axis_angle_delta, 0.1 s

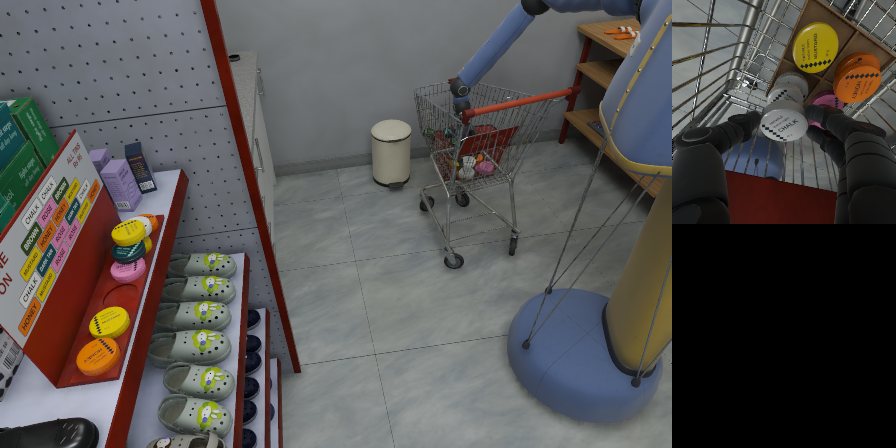R 525 -664 553, -19 8 -98, -60 -80 5, 58, tips 0 -41 176, 15 36 178, -15 42 178. Base. Camera 564 1280 1764, 24 -73 -64, -96 -25 -8

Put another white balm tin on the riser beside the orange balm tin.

position: 1.1 -2.2 5.1; rotation: 0.19 0.58 -0.79 0.6; gripper: 4.3; thumb: 0.0 1.2 -0.2; index: 0.0 -0.8 -0.1; middle: 0.0 -1.2 -0.2
base: 0.0 0.0 0.0
